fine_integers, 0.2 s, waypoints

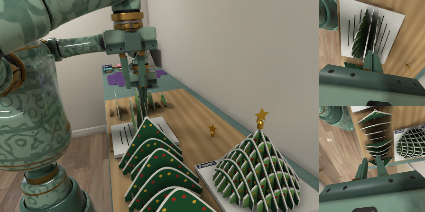R 404 -361 338, -1 1 -100, 100 3 -1, 24. L 465 -50 168, -2 -1 -100, 100 1 -2, 2. Base. Camera 347 -852 472, 20 90 -38, 97 -25 -8
40405,-36052,33802,-21775,-22513,-19,2376,46459,-5045,16784,-22079,-22204,282,215,0,0,0

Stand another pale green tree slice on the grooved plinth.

40418,-36032,33802,-21774,-22512,-17,2376,46495,-5066,16726,-22070,-22188,286,31,-8,8,1
